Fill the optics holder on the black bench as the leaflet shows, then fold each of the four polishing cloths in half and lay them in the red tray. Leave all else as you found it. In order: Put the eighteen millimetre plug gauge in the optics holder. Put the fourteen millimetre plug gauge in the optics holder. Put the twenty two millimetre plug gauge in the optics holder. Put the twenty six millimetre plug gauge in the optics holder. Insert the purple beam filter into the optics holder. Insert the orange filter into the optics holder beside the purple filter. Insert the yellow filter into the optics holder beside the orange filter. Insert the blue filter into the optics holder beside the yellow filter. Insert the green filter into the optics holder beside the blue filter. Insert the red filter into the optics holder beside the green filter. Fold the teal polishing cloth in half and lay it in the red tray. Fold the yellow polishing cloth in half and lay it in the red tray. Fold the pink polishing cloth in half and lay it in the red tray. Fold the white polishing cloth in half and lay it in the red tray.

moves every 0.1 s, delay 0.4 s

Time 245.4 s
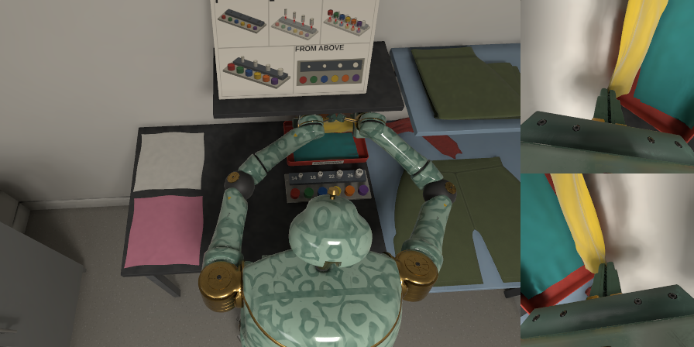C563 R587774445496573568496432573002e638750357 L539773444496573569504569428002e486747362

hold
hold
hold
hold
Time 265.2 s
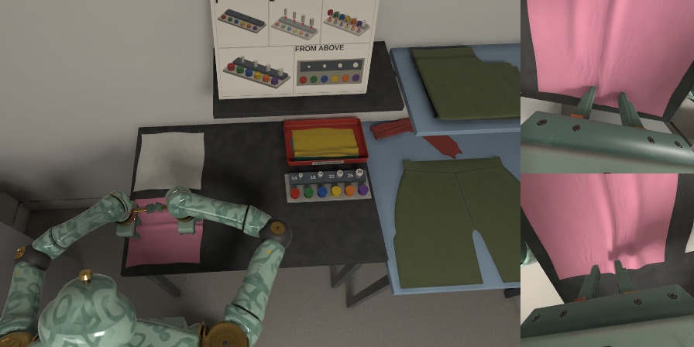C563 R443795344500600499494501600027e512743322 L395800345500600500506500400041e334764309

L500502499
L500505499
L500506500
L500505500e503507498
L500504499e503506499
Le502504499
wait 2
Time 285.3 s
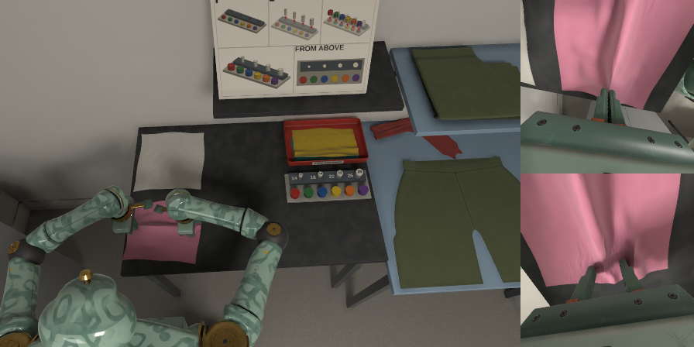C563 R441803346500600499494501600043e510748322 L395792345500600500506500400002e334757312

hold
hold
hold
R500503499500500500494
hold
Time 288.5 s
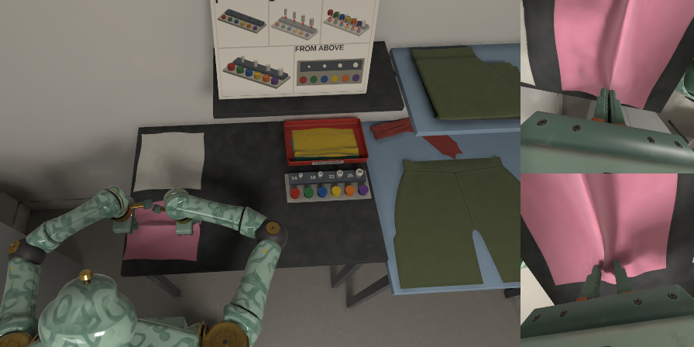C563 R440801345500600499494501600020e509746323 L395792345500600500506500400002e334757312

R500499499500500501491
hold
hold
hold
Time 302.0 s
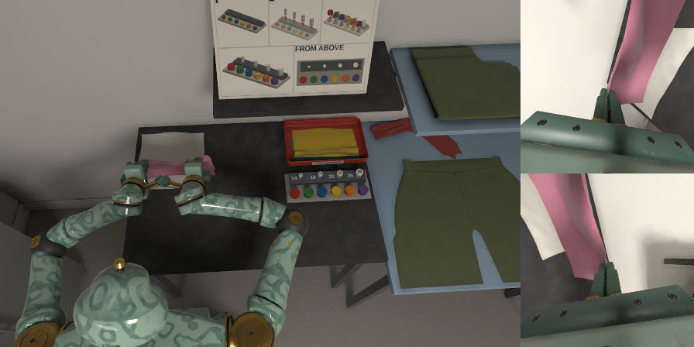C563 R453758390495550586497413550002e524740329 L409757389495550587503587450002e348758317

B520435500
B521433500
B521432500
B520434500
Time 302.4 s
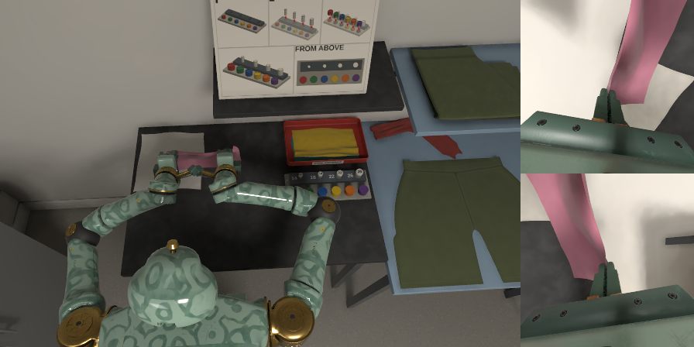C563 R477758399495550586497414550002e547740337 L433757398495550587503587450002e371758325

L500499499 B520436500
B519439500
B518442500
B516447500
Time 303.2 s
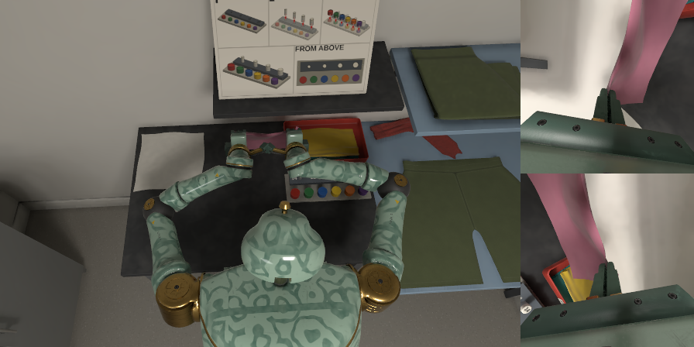C563 R529758419495550586497414550002e600740357 L486757418495550587503587450002e423758345

B506480500
B503488500
hold
hold
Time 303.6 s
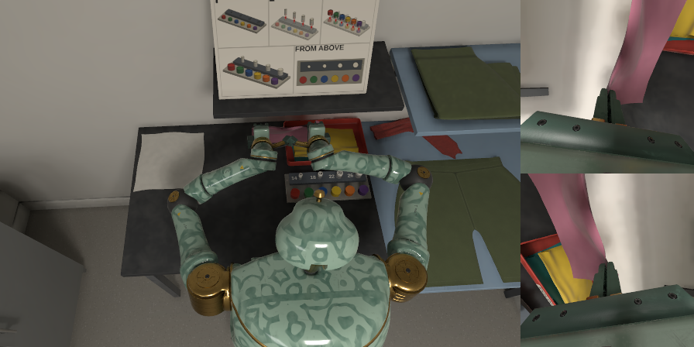C563 R545758425494550586497414550002e618740364 L502757424494550587503587450002e441758352

hold
hold
hold
hold
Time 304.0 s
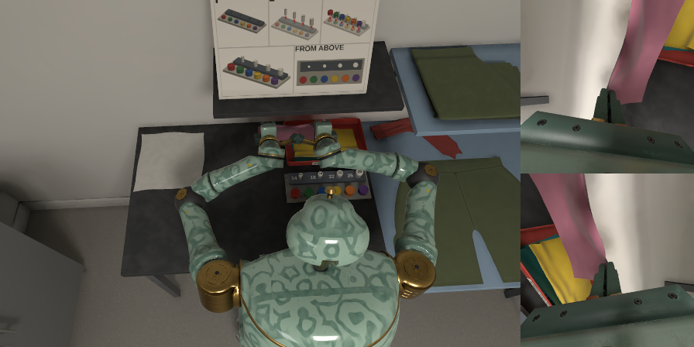C563 R549758426494550586497414550002e623740366 L506757425494550587503587450002e447758354

hold
hold
hold
hold
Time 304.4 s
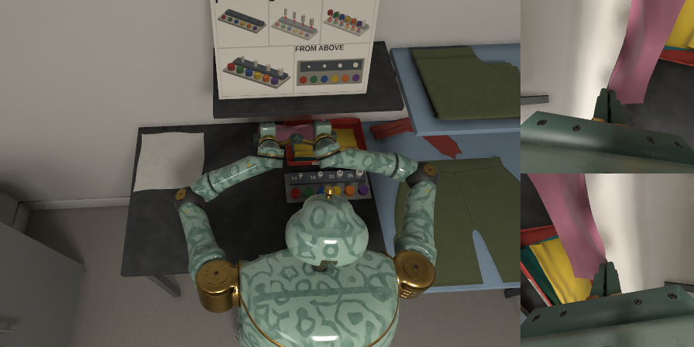C563 R549758426495550586497414550002e623740366 L506757425495550587503587450002e446758353

hold
hold
hold
hold
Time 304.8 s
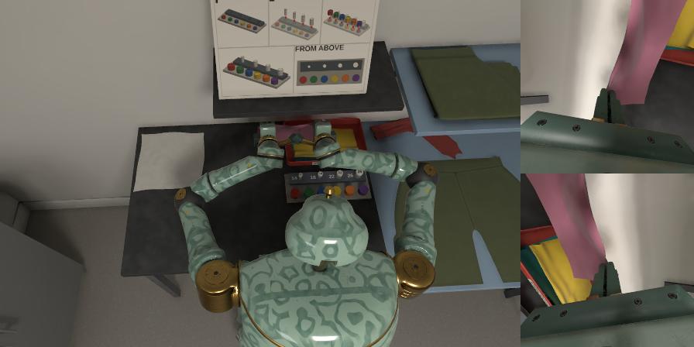C563 R549758426495550586497414550002e623740366 L505757425495550587503587450002e446758353

hold
hold
hold
hold
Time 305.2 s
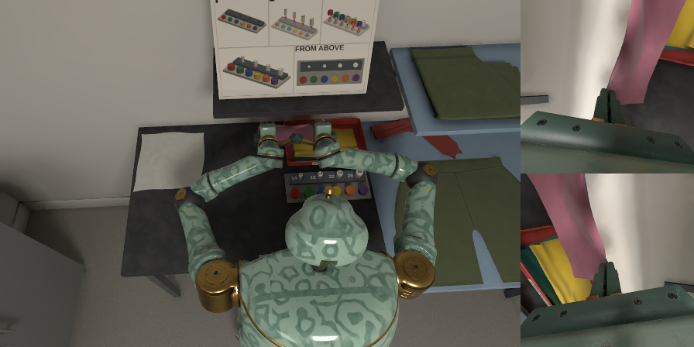C563 R549758426495550586497414550002e623740366 L505757425495550587503587450002e446758353

R504499502 L504499502
R510499505 L510499505
R517500509499500500500 L517500508499500500500
R522500512 L522500511
R525500514499500500500 L525500514499500500500
R526501514499500500500 L526500515499500500500
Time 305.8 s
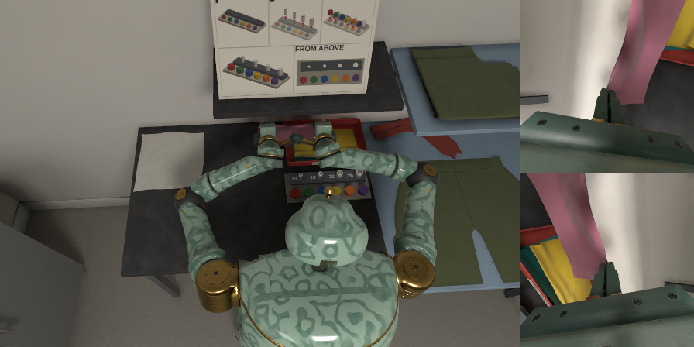C563 R549758426495550586497414550002e623740366 L505757425495550587503587450002e447758354

R526501515499501500500 L526501514499501500500
R527501516499501500500 L526501514498501500500
R527501516498500500500 L528501516
R529502516498500500500 L530501516498500500500
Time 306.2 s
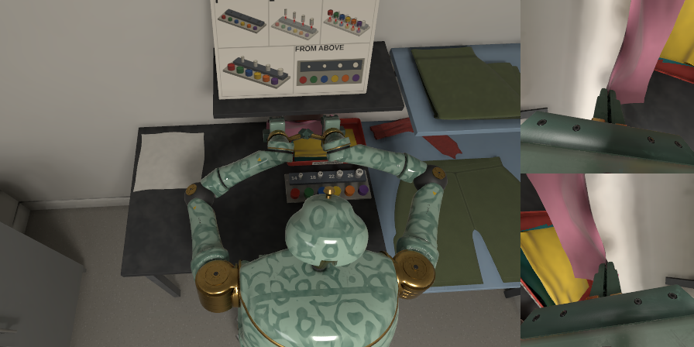C563 R558758432495551586497414551002e630740363 L514758431494551586503586449002e456757357

R531502516497500500500 L531503516497500500500
R530503516497500500500 L530503516497500499500
R525503516497500500500 L525504516497501499500
R519506515497500500500 L519506515497501500500
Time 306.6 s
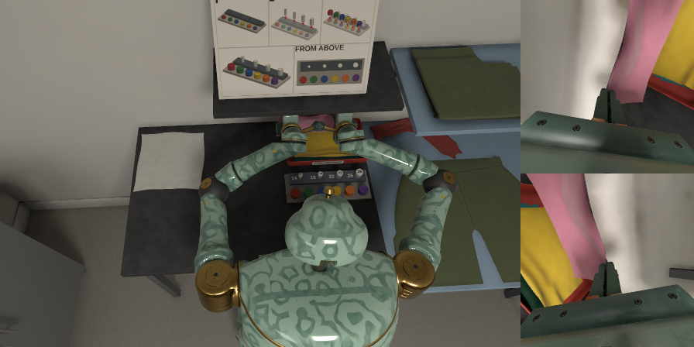C563 R569759438495553584497416553002e636740360 L525758437495553584503585447002e467753360

R510511513494500500500 L510511514494500500500
R503515510492500500500 L504515511492500499500
R499514507493500499500e490496507 L500514508493500499500
R499511504495500499500 L499510504495500499500
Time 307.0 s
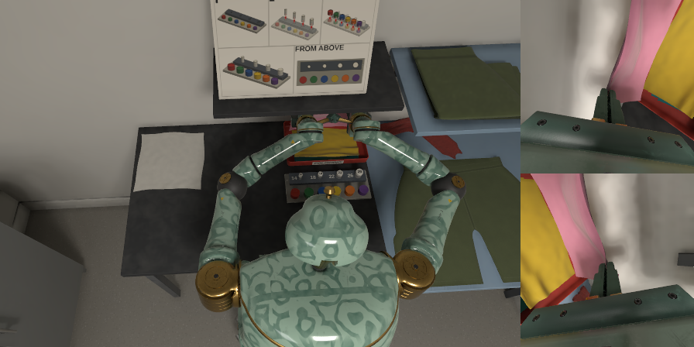C563 R580761445495557582497418557002e641739357 L536760444495557582503582443002e481748362

R500505501497500500500 L500505501
hold
hold
hold
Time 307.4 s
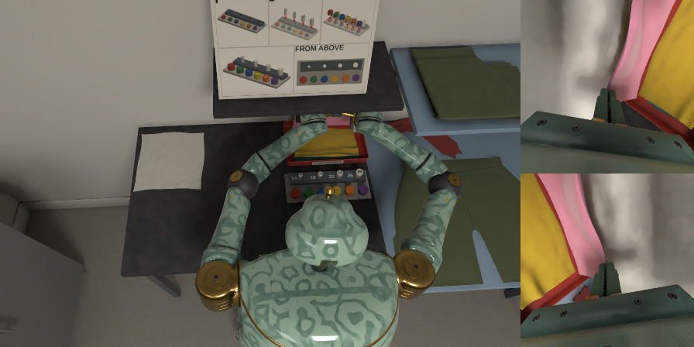C563 R584766450495564577497423564002e638739358 L540765449495564576504577436002e489745361

hold
hold
L499499500
hold
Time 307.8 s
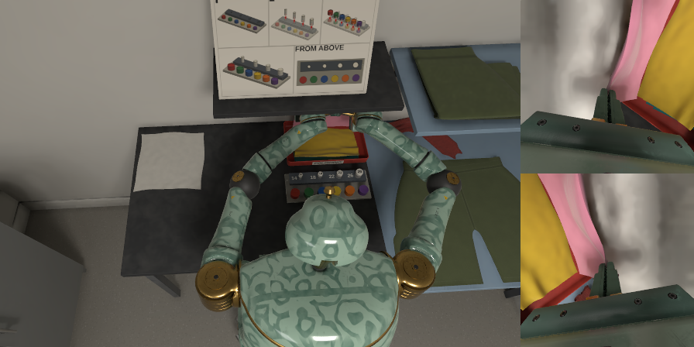C563 R584768451496567574496426567002e637739359 L540768450496567574504574433002e490745361

hold
hold
hold
hold
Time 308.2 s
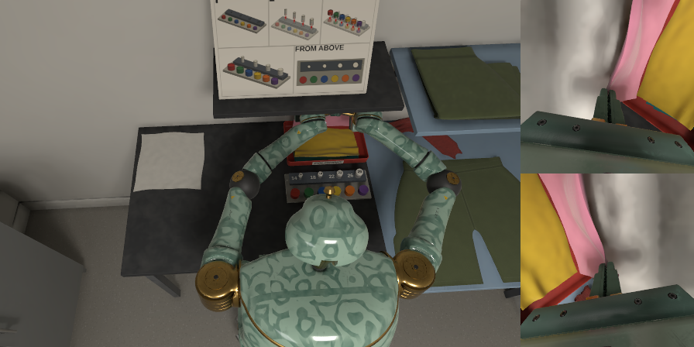C563 R584768451496567574496426567002e637739359 L540768450496567574504575433002e490745361

hold
R499502499499500500500 L500502498498501500500
R499506498497500500500 L500505497497501500500
R499510496495500499500 L500509495496500500500
R499512493495500499500 L500511493495500500500
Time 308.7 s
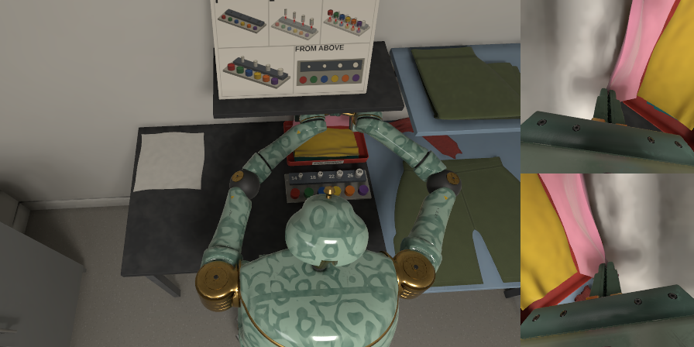C563 R584768451496567574496426567002e637739359 L540767450496567574504575433002e490745361

R500512490495500500500 L500512490494500500500
R501512487494500500500 L500512487494500500500
R501512486494500500500 L500512486494500500500
R500512486494500499500 L500512487494500500500e496504500
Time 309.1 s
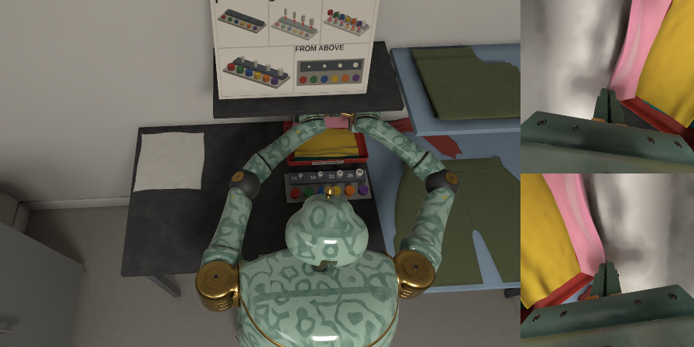C563 R583771450496570572496428570002e636739359 L540770449496569572504572431002e490745361

R500512487493500499500 L501512487493500500500
R500512487493500500500 L501512486493500500500
R501512486493500500500 L501512486493500499500
R501512486492500500500 L500512486493500499500
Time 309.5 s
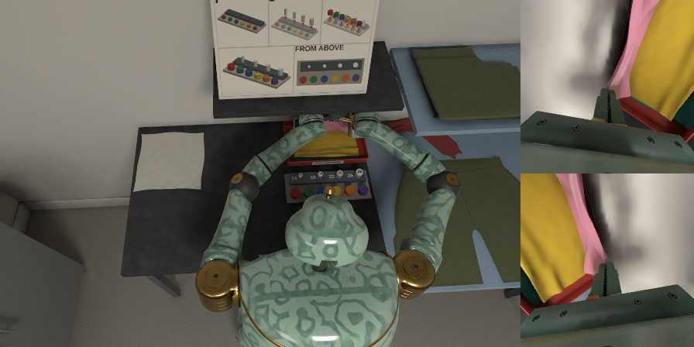C563 R583777445496576565496435576002e637740359 L540776444496576565504565424002e489748361

R500512486492500499500 L500511486492500500500
R500512486491500499500 L501512486491500500500
R501512486491500500500 L501512486491500499500
R501512486491500500500 L501512486491500499500
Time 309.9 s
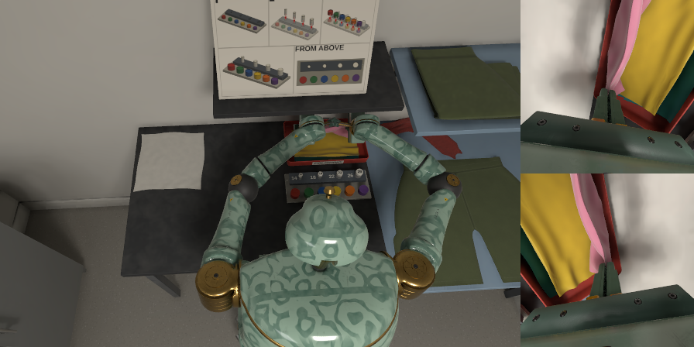C563 R584782439497582557495443582002e638741358 L540781439497582557504557418002e489750361

R500513485490500499500 L500512486490500500500
R500513485488500499500 L501513485488500500500
R501512485487500499500 L501513485487500499500
R501512486486500500500 L500512485487500499500
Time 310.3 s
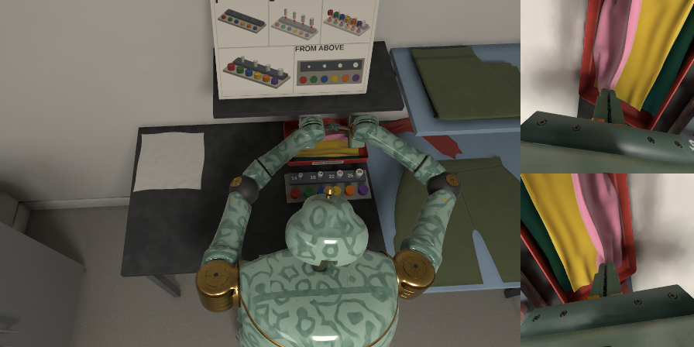C563 R584787435497588548495452588002e638741358 L541786434498588548505548412002e489752360

R500511487486500500500 L500510487487500500500
R500509488487500499500 L501509489487500500500
R501506491491500499500 L501506492490500500500
R500503494494500500500 L500503494494500500500
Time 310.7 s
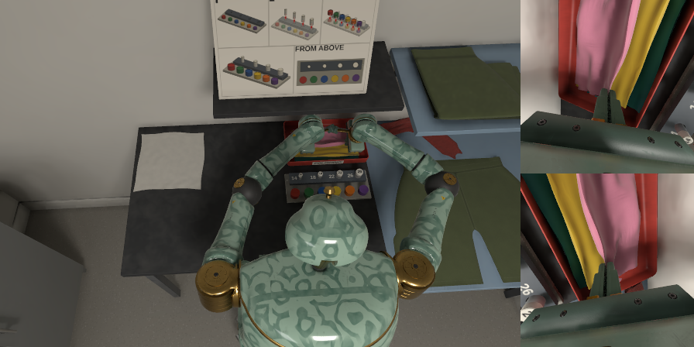C563 R584793428498595531494469595002e637741359 L541792427499595531505531405002e491753359

R500501497 L500501497497500500500
hold
hold
hold
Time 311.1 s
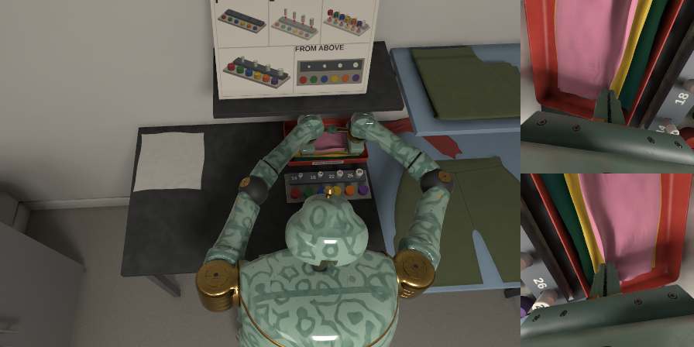C563 R585797424499599516494484599002e634741361 L541796423499599515505515401002e496751359

R500499498501500499510 L499499498502500500509
R500499497503500499511 L499499497504500500511
R500498495503500500500 L499498495504500499500
R500498493503501501500 L500498493
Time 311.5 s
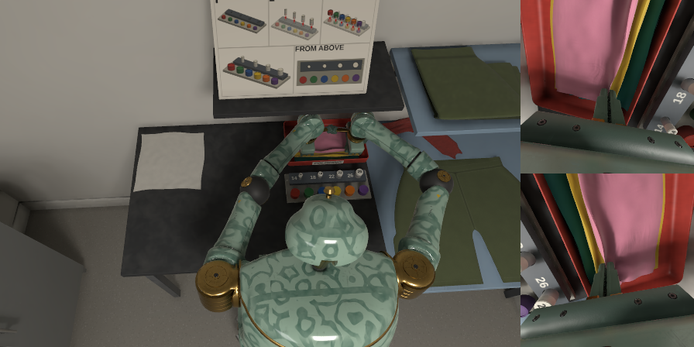C563 R585797423499599514494486599002e633741361 L541796423499599513505513401002e497750358

R501497492501501500500 L500498492
R501496491 L501497491
R500494492497500500500 L500495492497500500500
R500493493495500500500 L500493493495500500500
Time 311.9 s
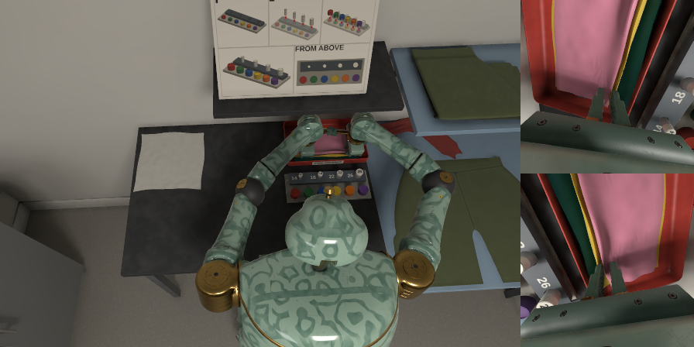C563 R585797422499599517494483598013e635741360 L541796421500598518505518402013e494753359

R500492495495500500500 L501491495496500500500
R500491497497500500500 L500491497497500500500
R500490498498499500500 L500490498497500500500
R500490498498500500500 L500490499
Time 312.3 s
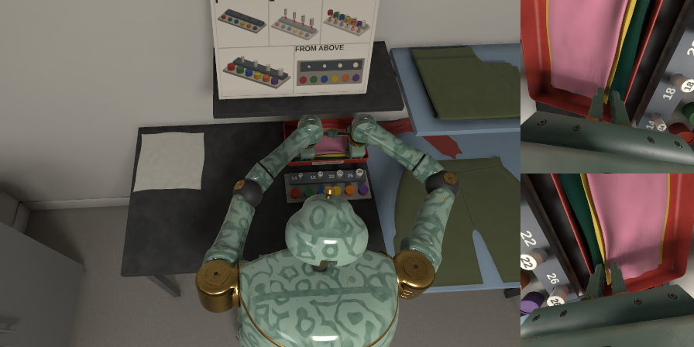C563 R585795419499599515495485599013e637740359 L541794418500599516505516401013e492755359

R500491499498500500500 L500491499499500500500
R499491499 L500491499499500500500
R499491499 L500491499
R500492499499500499500 L500491499
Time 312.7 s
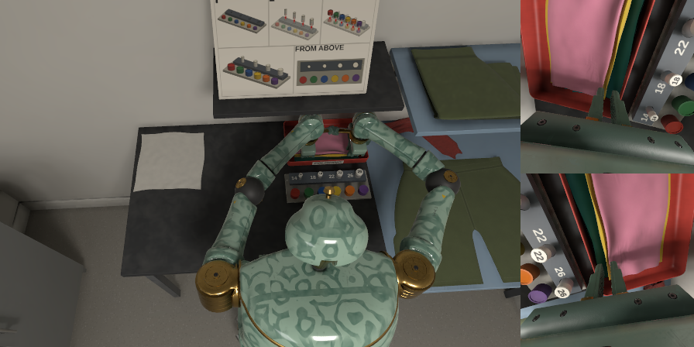C563 R585792418499599511494489599013e636738360 L541791417500599511505511401013e493752359

R500494500 L500494500499500500500
R500496500 L499496500
hold
hold
